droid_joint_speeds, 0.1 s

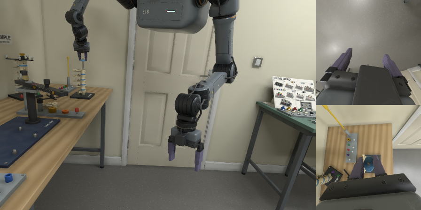R joints 19 119 -81 124 -54 -25 54, 12 -655 1095, -38 -42 -82, -75 67 0, 30. L joints -26 7 0 106 -1 -80 1, 272 301 841, 0 11 -99, -5 -99 -11, 94. Torso joints 615. Base. Camera 821 511 1213, -81 -51 -29, -56 82 11

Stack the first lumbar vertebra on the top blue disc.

[-0.05, -0.26, -0.08, -0.17, 0.09, -0.12, 0.03, 1.00, 0.00, 0.00, 0.00, 0.00, 0.00, 0.00, 0.00, 0.00, 0.000, 0.000, 0.000, 0.00]
